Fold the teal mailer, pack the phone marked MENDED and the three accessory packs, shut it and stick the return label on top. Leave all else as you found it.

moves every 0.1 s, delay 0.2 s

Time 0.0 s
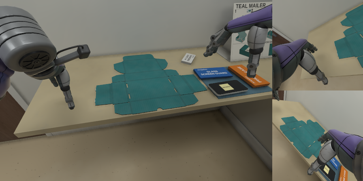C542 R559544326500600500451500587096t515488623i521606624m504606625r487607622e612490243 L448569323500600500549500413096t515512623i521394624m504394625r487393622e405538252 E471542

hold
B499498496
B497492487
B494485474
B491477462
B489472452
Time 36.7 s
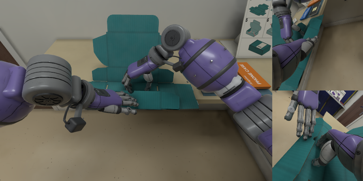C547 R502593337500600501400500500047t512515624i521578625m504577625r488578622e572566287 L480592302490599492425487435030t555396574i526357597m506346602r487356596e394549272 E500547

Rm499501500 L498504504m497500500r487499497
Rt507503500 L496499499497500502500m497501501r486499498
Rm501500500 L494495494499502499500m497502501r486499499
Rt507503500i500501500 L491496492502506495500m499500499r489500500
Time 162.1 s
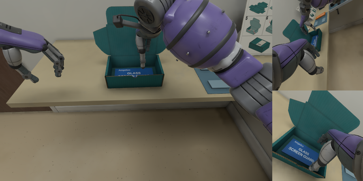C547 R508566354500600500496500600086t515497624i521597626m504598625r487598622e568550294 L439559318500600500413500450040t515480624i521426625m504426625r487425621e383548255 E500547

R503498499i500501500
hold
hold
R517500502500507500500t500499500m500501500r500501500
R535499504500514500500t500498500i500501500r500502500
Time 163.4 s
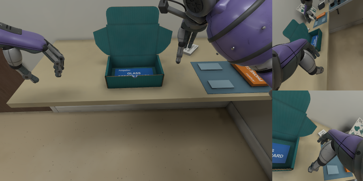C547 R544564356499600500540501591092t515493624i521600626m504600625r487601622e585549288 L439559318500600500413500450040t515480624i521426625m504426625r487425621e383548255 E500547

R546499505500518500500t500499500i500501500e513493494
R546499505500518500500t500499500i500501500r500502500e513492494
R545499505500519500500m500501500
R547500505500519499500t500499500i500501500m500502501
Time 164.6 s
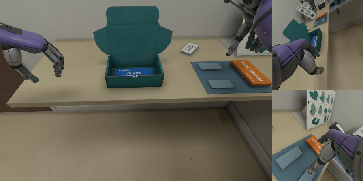C547 R599566362499600500593501537096t515491624i521602625m504604626r487604622e593544284 L439559318500600500413500450040t515480624i521426625m504426625r487425621e383548255 E500547

R542515505501517500500
R536512505501514499500
R523507503500509499500
hold
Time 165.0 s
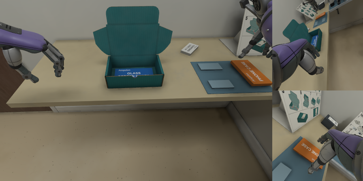C547 R620573364499600500600501510096t515490624i521602625m504604626r487604622e588538288 L439559318500600500413500450040t515480624i521426625m504426625r487425621e383548255 E500547

hold
hold
R500514500
R501528499500499499500
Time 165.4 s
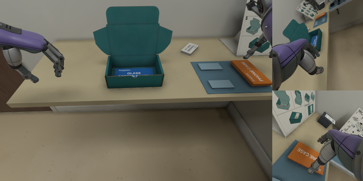C547 R624574365499600500600501504096t515490624i521602625m504604626r487604622e586537290 L439559318500600500413500450040t515480624i521426625m504426625r487425621e383548255 E500547

R502534499 L500500500
R501532499501499500500t500501501i500501500m500499500r500499500
R500528500
R500523500
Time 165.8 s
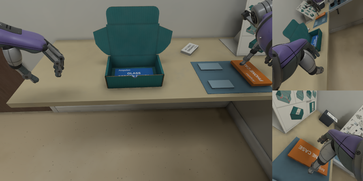C547 R624584364500600499600500505096t515490624i521602625m504604626r487604622e586543288 L439559318500600500413500450040t515480624i521426625m504426625r487425621e383548255 E500547

R499513500
hold
hold
Rt500502500i500497500m500498499r500498500
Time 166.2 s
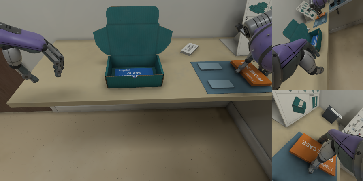C547 R624592364500600500600500506096t515492624i521603625m504603626r487603622e586546288 L439559318500600500413500450040t515480624i521426625m504426625r487425621e383548255 E500547

Rt500508500i500491500m500493499r500492500
Rt500511501i500488500m500489500r500489500
Ri500495500m500494501r500490500
Rt500494499i500501500m500494500r500496500
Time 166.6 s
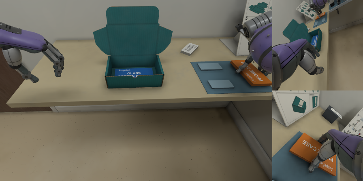C547 R624592364500600500600500506087t515496624i521596626m504598625r487598622e586546288 L439559318500600500413500450040t515480624i521426625m504426625r487425621e383547255 E500547

Rt500495499i500497500m500499500r501500500
Rt500506501i500491500m500496499r501499500
Rt501519502i500487500m500495500r500498500
Rt501520502i500488500m500494500r500498500
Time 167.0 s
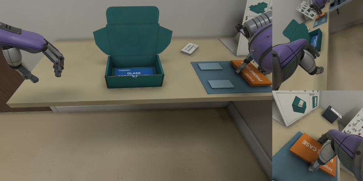C547 R624592364500600500600500506082t515495625i521592625m504592625r488592622e586546288 L439559318500600500413500450040t515480624i521426625m504426625r487425621e383547255 E500547

Rt501519501i499487500m500494500r500498500
Rt500517501m500494500r500498500
Ri499486500
Rm500494500r500498500
Rr500498500
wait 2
R499485500500499500500
R497471500500497500500
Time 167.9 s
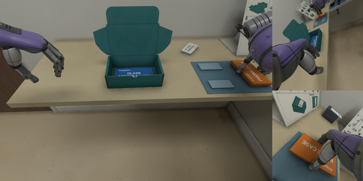C547 R624592364500600500600500506075t515500626i521589625m504590625r488590622e586546288 L439559318500600500413500450040t515480624i521426625m504426625r487425621e383547255 E500547

R491466499500491500500
R484472497500484500500e522499486
R481475496499481500500
R480478495499481500500
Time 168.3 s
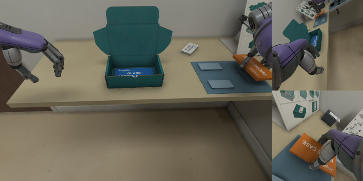C547 R621582364500600501599500514075t515500626i521589625m504589625r487590622e592545284 L439559318500600500413500450040t515480624i521426625m504426625r487425621e383547255 E500547

R476480496500481501500
R473482496500480501500
R469485496500481501500
R464488497500481500500
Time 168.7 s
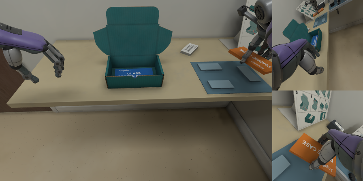C547 R612573363500600500591500541075t515500626i521589625m504589625r487590622e598546279 L439559318500600500413500450040t515480624i521426625m504426625r487425621e383548255 E500547

R456493497500481500500
R450497496499481500500e499504500
R447500496499481501500e497504502
R447500497500481501500
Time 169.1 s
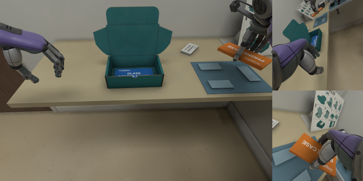C547 R596569361500600501576499564075t515500626i521589625m504589625r487590622e599548277 L439559318500600500413500450040t515480624i521426625m504426625r487425621e383548255 E500547

R445500496500480501500
R446499496499481500500
R446500496499481500500
R445500497500481501500e487503509
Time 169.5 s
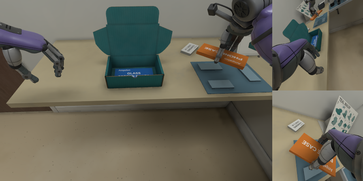C547 R577568360500600501559500581075t515500626i521589625m504589625r487590622e597549279 L439559318500600500413500450040t515480624i521426625m504426625r487425621e383547255 E500547

R447500496500481501500
R446499496500481500500
R446500497500482500500
R443501498500483501500
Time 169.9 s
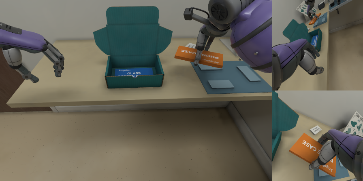C547 R554568358500600500535500594075t515500626i521589625m504589625r487590622e592551283 L439559318500600500413500450040t515480624i521426625m504426625r487425621e383548255 E500547

R445501499500486501500
R443502500500488500500e469498516
R444502501500491500500e467496515
R445503501500493501500t499518501i500487500m500495499r500498500e465497514
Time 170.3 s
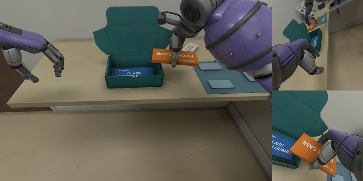C547 R528569357500600500509500600075t515500626i521589625m504589625r487590622e578552290 L439559318500600500413499450040t515480624i521426625m504426625r487425621e383548255 E500547

R448503501500494501500
R452506502500494500500
R464515503
R477526503501498500500
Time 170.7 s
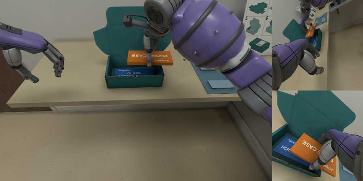C547 R509570358500600499500501600075t514500625i521589625m504589625r487590622e567551294 L439559318500600500413499450040t515480624i521426625m504426625r487425621e383548255 E500547

R489532503
R495533502
R499530501
R500526500
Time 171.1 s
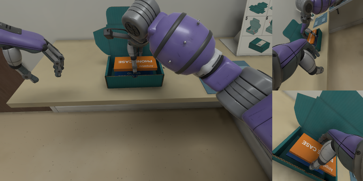C547 R497581359500600500496500600075t514500625i521589625m504589625r487590622e559556294 L439559318500600500413500450040t515480624i521426625m504426625r487425621e383547255 E500547

R500516500
hold
hold
Rt501518501
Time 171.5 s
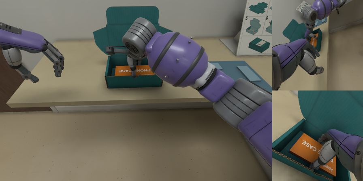C547 R497590359500600500496500600075t514500625i521589625m504589625r487590622e559560293 L439559318500600500413500450040t515480624i521426625m504426625r487425621e383548255 E500547

hold
hold
hold
R501499500
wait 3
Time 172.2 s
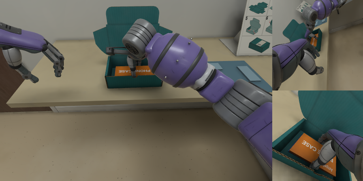C547 R497589359500600500496500600075t514500625i521589625m504589625r487590622e559560293 L439559318500600500413500450040t515480624i521426625m504426625r487425621e383548255 E500547

Rt501509501i500494500m500497500r500499500
Rt499500500i500499500m500499500r500499500
Rt500499500i500501500m500501500r500501500
Rt500499500i500502500m500502500r500502500
Rt500499500i500502500m500503500r500503500
Rt500499500i500503500m500503500r500504500
Rt500497500i500503500m500504500r500504500
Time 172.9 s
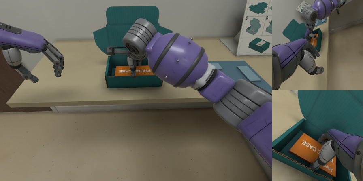C547 R497589359500600500496500600080t514496625i521591625m504592625r487591622e559560293 L439559318500600500413500450040t515480624i521426625m504426625r487425621e383548255 E500547

Rt500499500m500504500
Rt500501500
Rt500503501m500503500
Rt500504500
Rt500503500m500502499
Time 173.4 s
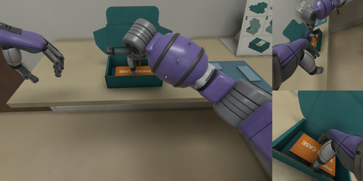C547 R497589359500600500496500600084t514496625i521594625m504595625r487595622e559560293 L439559318500600500413500450040t515480624i521426625m504426625r487425621e383548255 E500547

R500493500t500502500m500501499
R500479500e501487505
R501467500
R504463499m500499500
